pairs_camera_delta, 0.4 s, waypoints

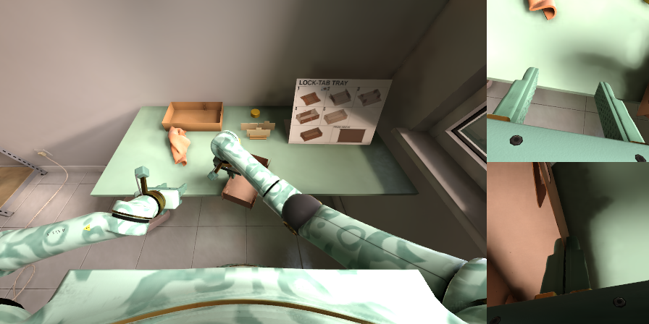R -47 55 679, 4 52 85, -93 -30 23, 0. L -236 85 554, 2 -17 99, 100 2 -2, 60. Base. Head 0 54. Camera 1394, 0 -58 -81

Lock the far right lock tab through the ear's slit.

R: position x=+7 y=-18 z=+13 rotation rx=-0.6 ry=+11.8 rz=+17.0 | L: position x=+0 y=+0 z=+0 | base forward=+0 left=+0 turn_left=+0.0
